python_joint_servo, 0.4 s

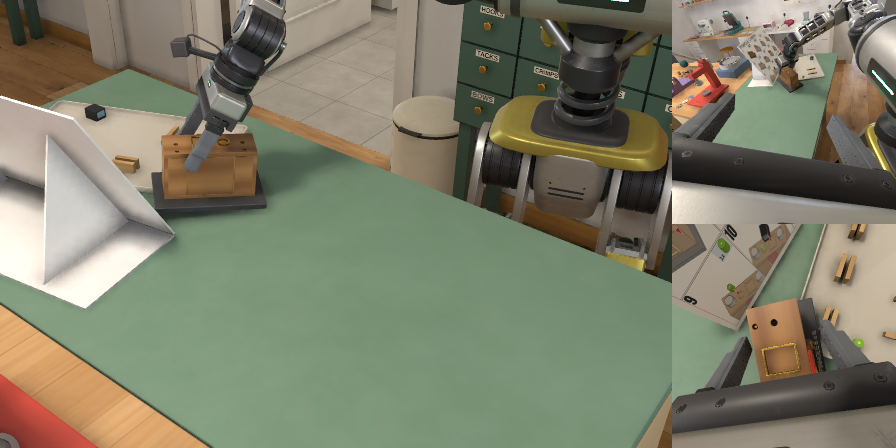R joints 64 103 -79 120 -127 69 86, 337 -547 95, 29 -46 -84, -84 -55 1, 82. L joints 39 32 12 141 -66 87 -23, 268 106 363, 9 -96 -26, -92 1 -38, 110. Torso joints 428. Base. Camera 1322 32 734, -78 -27 -57, -33 94 0
right.servo_j([1.112, 1.806, -1.377, 2.101, -2.211, 1.209, 1.494])
right.gripper.move(0.082)
left.servo_j([0.684, 0.561, 0.201, 2.453, -1.158, 1.520, -0.406])
left.gripper.move(0.110)
torso.move(0.428)
base.move(0.000, 0.000, 0.000)

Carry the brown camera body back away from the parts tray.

right.servo_j([1.079, 1.761, -1.402, 2.084, -2.245, 1.230, 1.532])
left.servo_j([0.684, 0.561, 0.202, 2.454, -1.158, 1.520, -0.405])
